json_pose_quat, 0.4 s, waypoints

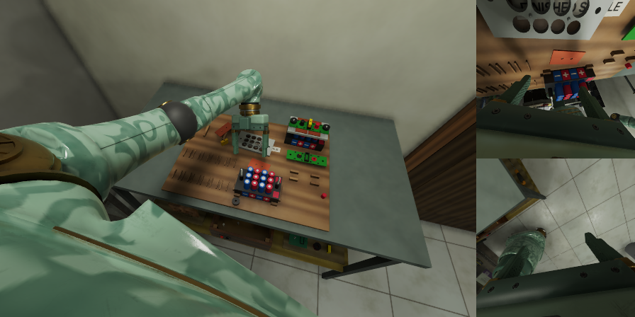R 356 -434 145, 0 0 -100, 0 -100 0, 110. L 478 221 77, -55 -36 -75, 18 -93 32, 94. Base. Head 32 55. Camera 119 39 608, 49 31 -82, 54 -84 0
{"right": {"position": [0.356, -0.434, 0.145], "rotation": [0.000, -1.000, 0.000, 0.001], "gripper": 0.110}, "left": {"position": [0.478, 0.221, 0.077], "rotation": [0.183, 0.935, 0.036, -0.301], "gripper": 0.094}, "base": [0.000, 0.000, 0.000], "head": [0.566, 0.957]}

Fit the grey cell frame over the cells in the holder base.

{"left": {"position": [0.515, 0.234, 0.066], "rotation": [0.109, 0.939, -0.271, -0.183]}}
